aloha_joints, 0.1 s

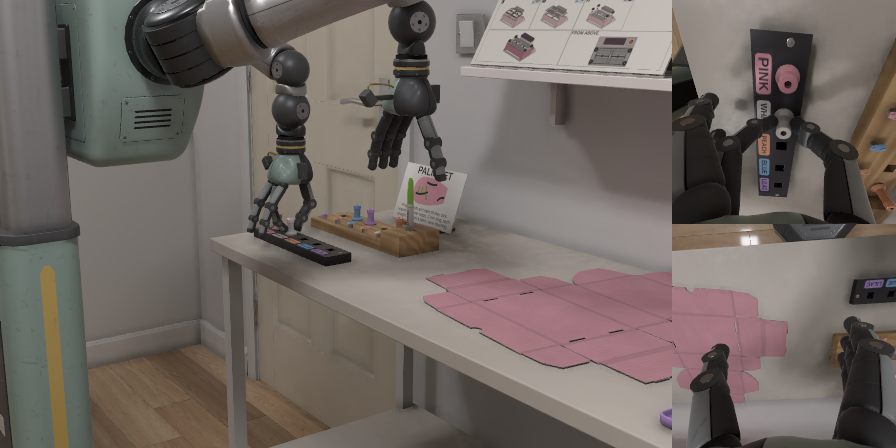R joints 118 46 -107 119 -84 18 70, 463 -225 208, 0 0 -100, -1 100 0, 126, tips 0 -75 145, 23 74 147, 0 74 147, -23 74 147. L joints 101 31 -118 114 -67 1 -10, 449 142 40, -2 1 -100, 100 -2 -2, 13, tips 0 16 145, 23 -79 145, 0 -14 146, -23 -79 145. Torso joints 687. Base. Camera -445 -1340 448, 55 80 -23, 83 -56 -1
[1.757, 0.533, -2.053, 1.988, -1.163, 0.011, -0.172, 0.10, 0.000, 0.016, 0.145, 0.023, -0.079, 0.145, 0.000, -0.014, 0.146, -0.023, -0.079, 0.145, 2.054, 0.809, -1.869, 2.073, -1.464, 0.313, 1.226, 1.00, 0.000, -0.075, 0.145, 0.023, 0.074, 0.147, 0.000, 0.074, 0.147, -0.023, 0.074, 0.147, 0.687, 0.000, 0.000, 0.000]

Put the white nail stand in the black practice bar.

[1.757, 0.533, -2.054, 1.988, -1.162, 0.011, -0.172, 0.15, 0.000, 0.021, 0.144, 0.023, -0.082, 0.143, 0.000, -0.019, 0.146, -0.023, -0.082, 0.143, 2.054, 0.809, -1.869, 2.073, -1.464, 0.313, 1.226, 1.00, 0.000, -0.075, 0.145, 0.023, 0.074, 0.147, 0.000, 0.074, 0.147, -0.023, 0.074, 0.147, 0.687, 0.000, 0.000, 0.000]
